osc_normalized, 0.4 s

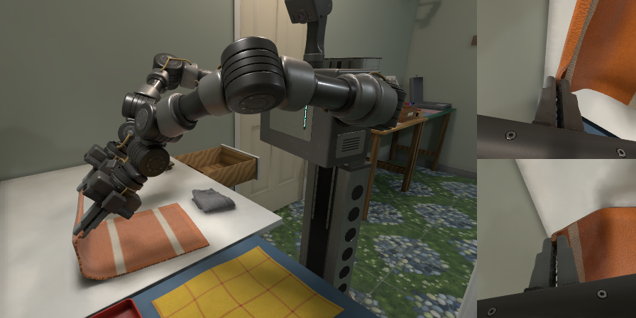R 750 -137 904, 73 0 -68, -68 1 -73, 4. L 749 97 906, 73 0 -68, -68 -1 -73, 4. Base. Camera 686 685 1235, -45 -83 -33, -88 47 0

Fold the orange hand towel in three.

[0.013, 0.004, -0.014, 0.000, 0.000, 0.000, 0.94, 0.011, -0.003, -0.014, 0.000, 0.000, 0.000, 1.00, 0.000, 0.000, 0.000]
